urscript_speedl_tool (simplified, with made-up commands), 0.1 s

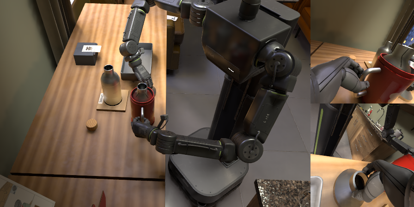R -34 911 948, 0 100 0, 70 0 -72, 48, tips 14 12 104, 18 72 105, 4 72 105, -11 65 102, -23 67 92. L -41 852 680, 2 50 87, 100 0 -2, 12, tips 13 -27 104, 18 -52 105, 3 -51 105, -11 -52 102, -23 -54 91. Base. Camera 964, 1 74 67, 100 -2 0

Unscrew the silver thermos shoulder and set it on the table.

right: speedl(in_tool([-0.005, 0.002, -0.006, 0.00, 0.00, 0.00]), a=5)
right: rq_move(148)
right: set_thumb([-0.031, -0.301, 0.145])
right: set_index([0.005, 0.195, 0.048])
right: set_middle([-0.008, 0.124, 0.038])
right: set_ring([-0.005, 0.023, 0.005])
right: set_little([0.000, 0.000, 0.000])
left: speedl(in_tool([0.000, 0.000, 0.000, 0.00, 0.00, 0.00]), a=5)
left: rq_move(217)
left: set_thumb([0.000, 0.000, 0.000])
left: set_index([0.000, 0.000, 0.000])
left: set_middle([0.000, 0.000, 0.000])
left: set_ring([0.000, 0.000, 0.000])
left: set_little([0.000, 0.000, 0.000])
set_base([0.000, 0.000, 0.00])
